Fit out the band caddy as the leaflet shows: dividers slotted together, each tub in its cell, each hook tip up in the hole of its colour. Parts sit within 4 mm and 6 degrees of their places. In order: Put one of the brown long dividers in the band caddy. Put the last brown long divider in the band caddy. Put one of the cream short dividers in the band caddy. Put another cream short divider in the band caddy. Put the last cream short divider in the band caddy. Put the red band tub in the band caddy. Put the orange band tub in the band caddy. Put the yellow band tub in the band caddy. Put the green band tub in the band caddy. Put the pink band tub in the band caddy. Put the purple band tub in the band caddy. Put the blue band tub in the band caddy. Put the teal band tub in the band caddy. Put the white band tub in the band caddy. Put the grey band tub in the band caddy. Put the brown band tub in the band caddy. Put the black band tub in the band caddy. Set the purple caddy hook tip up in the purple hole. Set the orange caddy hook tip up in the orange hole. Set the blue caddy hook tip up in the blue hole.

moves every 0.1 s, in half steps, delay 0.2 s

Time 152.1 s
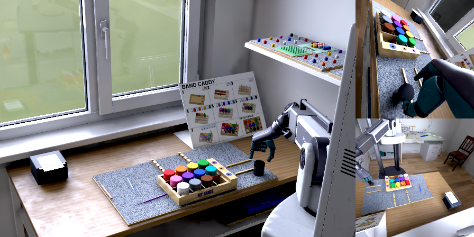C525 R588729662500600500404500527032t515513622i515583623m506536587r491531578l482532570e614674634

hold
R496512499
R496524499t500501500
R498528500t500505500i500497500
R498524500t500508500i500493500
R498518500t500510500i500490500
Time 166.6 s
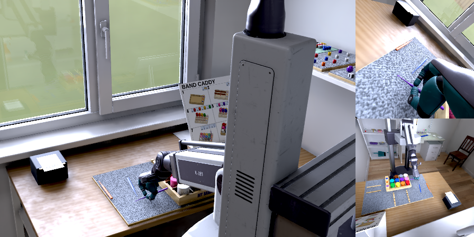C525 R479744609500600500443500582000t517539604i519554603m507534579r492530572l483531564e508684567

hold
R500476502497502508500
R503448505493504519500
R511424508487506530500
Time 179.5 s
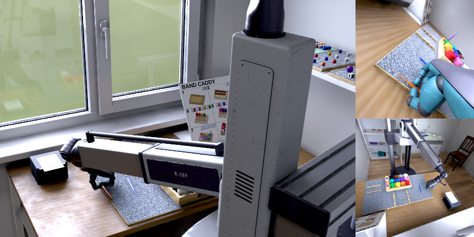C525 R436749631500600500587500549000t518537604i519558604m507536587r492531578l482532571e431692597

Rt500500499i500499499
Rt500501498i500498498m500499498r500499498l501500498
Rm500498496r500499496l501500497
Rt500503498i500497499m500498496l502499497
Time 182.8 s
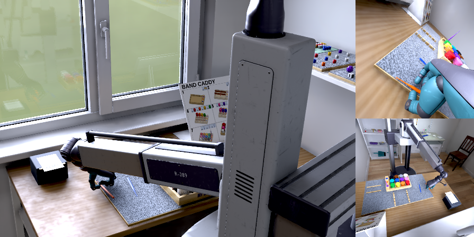C525 R436749630500600500587500549004t517530605i518563605m507535584r492531574l482532565e431692597

Rl500500504
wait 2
R500494502
R500486502t500501500i500499499
R503466496
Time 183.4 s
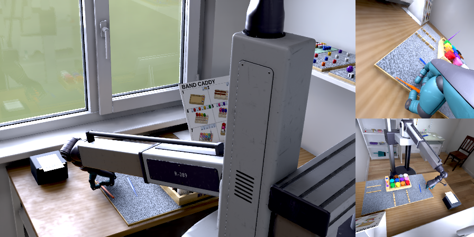C525 R436748630500600500587500549004t517531604i518564605m506536587r491531578l482532570e431692597

R508452489
R516464474
R522486463
R516498474
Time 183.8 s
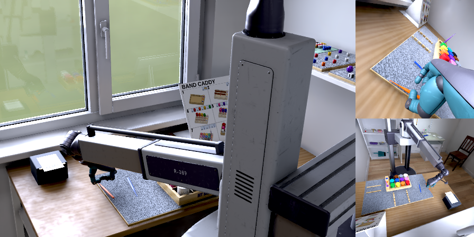C525 R436742629500600500587500549003t517531604i518564605m506536587r491531578l482532570e432686595

hold
hold
hold
R494508513498490500500t500501500i500499500
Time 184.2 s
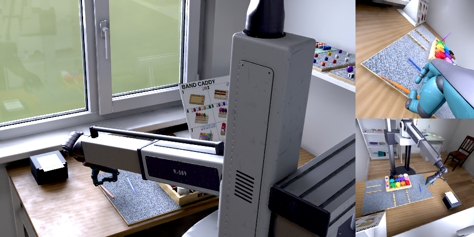C525 R439740624500600500587500549003t517532604i518564605m506536587r491531578l482532570e435684590

R486516524498482500500t500502499i500498499m500500499r500500499l501500500
R484520526500486500500i500497499m500499496r500499496l501499497
R486522524t501500500i500499500m500500501r500500499l500500501
R491520517t500500501m500500501
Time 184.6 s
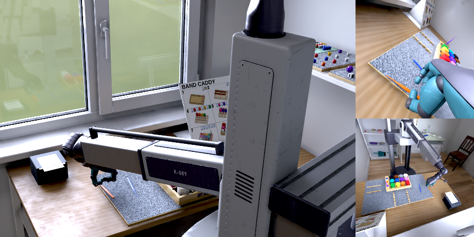C525 R437742627500600499583500555002t517533604i518563604m506536586r491531578l482532570e434686592

R494518509r500500501l500501502
R497516504
R500514502
R500510500
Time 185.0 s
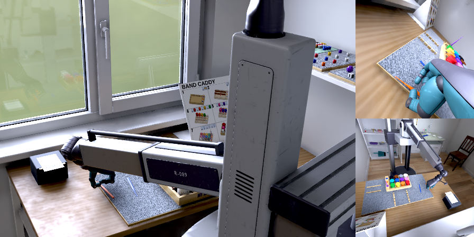C525 R436747630500600500583500556001t518533604i518562604m506536586r491531578l482532570e432690594

R502506500
hold
Rt500502500i500498500
R500500502t500505500i501495499
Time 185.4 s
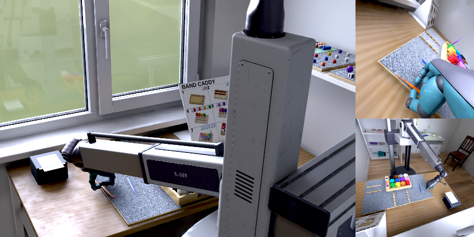C525 R436749630500600500583500556001t517533604i518562605m506536586r491531578l482532570e432692595

hold
Ri501495499
Rt500502500i501495499
hold
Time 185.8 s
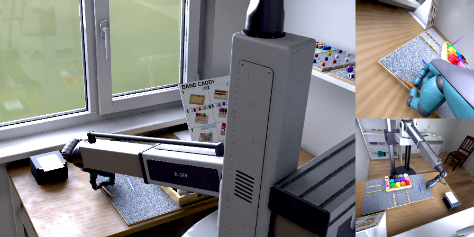C525 R436749630500600500583500556000t518537604i519558604m506536586r491531578l482532570e432692595

R500500500t500502500i500497499
Rt500503499
hold
Rt500500498i500498498m500500499r500500499l501500500
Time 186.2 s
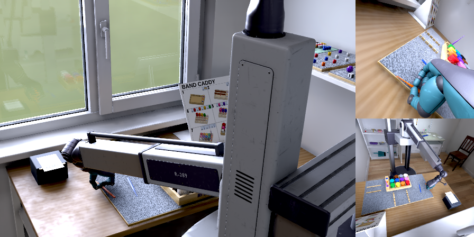C525 R436749630500600500583500556000t517539604i520554603m506536586r491531578l482532570e432692595

Ri501497498m500499497r500499496l501499497
R500494502t501501498m500498496l501499496
R500486502m500498496r500499496l501499496
R502482500m500499496r500499496l501500497
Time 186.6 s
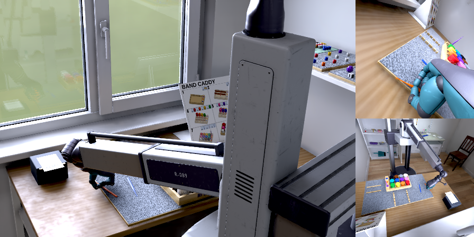C525 R436749630500600500583500556000t517539603i520552602m506535585r491531576l482532568e432692595

R502480500t500502500r500499496l501500498
R500474502m500500497
R500472502r500500497
R500482500l501500500
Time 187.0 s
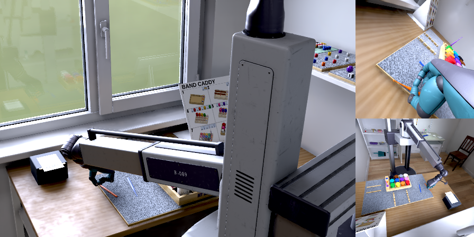C525 R436744630500600500583500556000t518540603i520552601m506534580r492530572l482531564e432689595

R500494500
hold
hold
R502500502500490500500t500501499i500499500r500500499
R502500502500482500500t500498501i499504501m500501503r500501502l500500502
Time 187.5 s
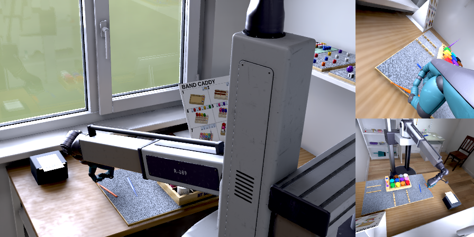C525 R436741630500600500583500556000t518540603i520552602m506534579r492530571l483531563e432685594

R504500501500478502500t500494502i499509503m500502507r500501503l500501506
R504500501500478502500t500493501i498510503m500502507r499502504
R502506500500486500500m500501503r499501503l500501506
R500514500t500498499m500501502r500500502l500501502
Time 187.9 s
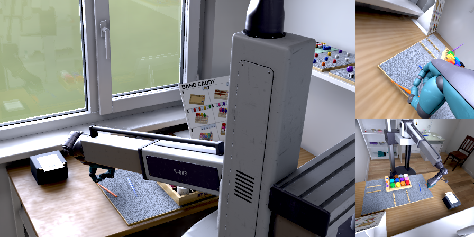C525 R436741630500600500576500565000t518538604i520555603m506535582r492530573l482531565e435685592

R500520502r500500501l500501502
R500522502r500500501
R500522500
R500518500
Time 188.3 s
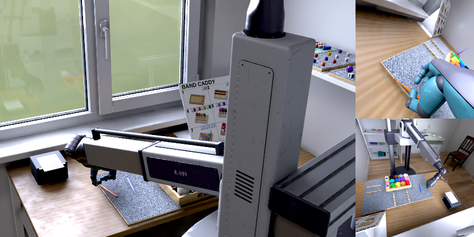C525 R436744630500600500572500570001t518533604i518562605m506536586r491531577l482532569e436687591

R502516500
R502514502
R500510502
R500506502
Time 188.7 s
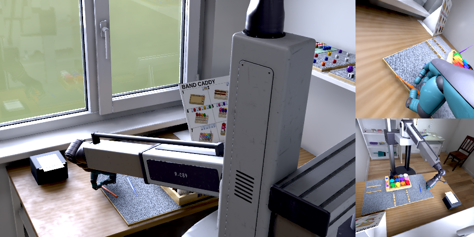C525 R436748630500600500572500570001t518533604i518562605m506537586r491532578l482532570e436691591

Rt500502500i500498499
Rt500505500i501495499
hold
Ri501496500
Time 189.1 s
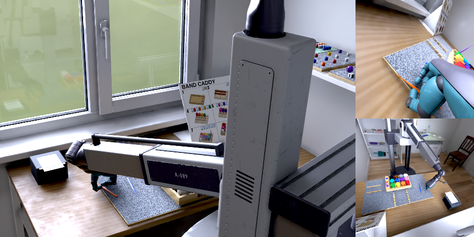C525 R436749630500600500572500570000t518534604i518561604m506537586r491532578l482532570e436692592

Rt500502500i500496499
Ri500496499
Ri499500500
Rt500500498i500499499m500499499r500499498l501500499
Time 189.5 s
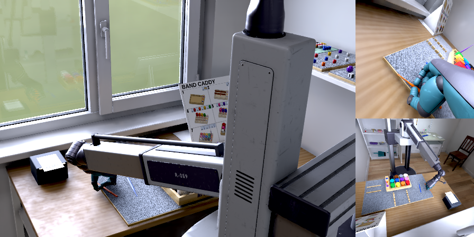C525 R436750630500600500572500570000t518538604i519556603m506537586r491532578l482532570e436692592

R500500500m500498496r500499496l501499497
R500494500t500501499i500497499l501499496
R500486500m500498496r500499496l501499496
R500482502m500499496r500499496l501500497
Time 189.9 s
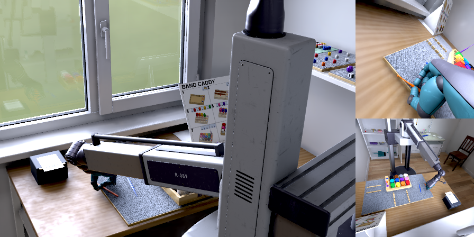C525 R436750630500600500572500570000t517538603i519555602m507536585r491531577l482532569e436692591

R500480502t500502499r500499496
R502476500m500500497r500499496l501500499
R502472500
R500482502
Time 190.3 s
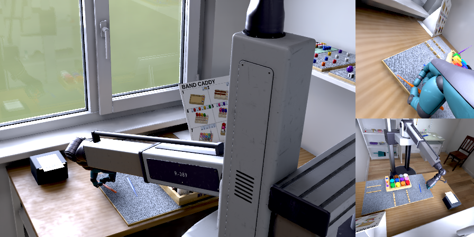C525 R436745630500600500572500570000t518538604i519554603m507534580r492530572l482531564e436689591

R500494502
hold
hold
R502474500503496507500
R504444501506492515500
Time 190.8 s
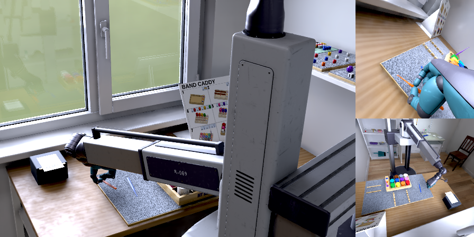C525 R436742630500600500572500570000t518538604i519554603m507534579r492529571l483531563e436686591

R508416499506490523500
R512396502509486532500
R520388503511484534500
R526386504512482536500
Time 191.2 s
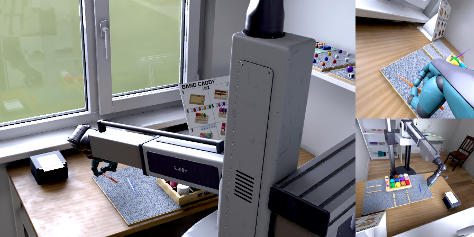C525 R436731630490599503568505573000t518538604i519554603m507534579r492529571l483531563e443676588

R537388508512482536500
R551396512512484536500
R570414517512484536500
R590432520512482538500
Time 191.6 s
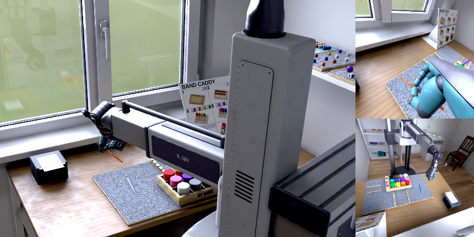C525 R441706631463593508555515582000t518538604i519554603m507534579r492529571l483531563e463655583

R605462525512482536500
R615490526512484536500
R619504529510484536500
R621504529510484536500
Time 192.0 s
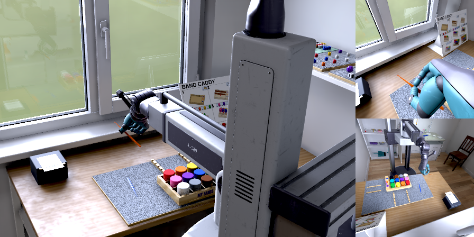C525 R459691635439578509539520590000t518538604i519554603m507534579r492529571l483531563e494648582

R617504529512484536500
R617506529512482536500
R617504531512482536500
R615504530512484536500
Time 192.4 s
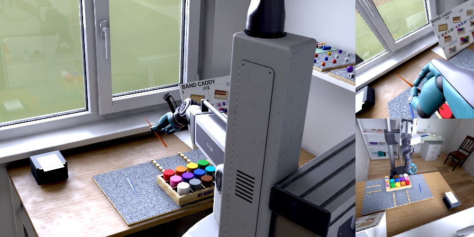C525 R484691641419558506522520595000t518538604i519554603m507534579r492529571l483531563e526657586

R613504530512484536500
R615504530512482536500
R615508530512482536500
R613514530512482536500
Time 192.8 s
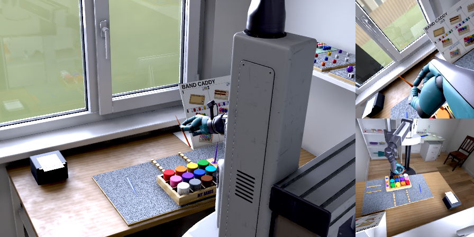C525 R510691647406534499504515599000t518538604i519554603m507534579r492529571l483531563e555669594

R605532529512482536500
R593552527511484534500
R562572518510486528500
R529580509507490521500
